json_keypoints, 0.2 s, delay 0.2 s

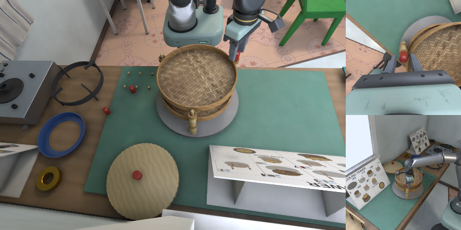R 483 228 203, 0 0 -100, 78 -63 0, 38. Camera 954 124 668, -45 -15 -88, -11 99 -11
{"arm": {"points": [482.8, 227.9, 323.1, 460.5, 246.4, 203.0, 506.0, 209.8, 203.1]}}

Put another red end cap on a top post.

{"arm": {"points": [483.1, 227.0, 330.0, 457.7, 247.7, 209.9, 509.1, 206.5, 210.0]}}
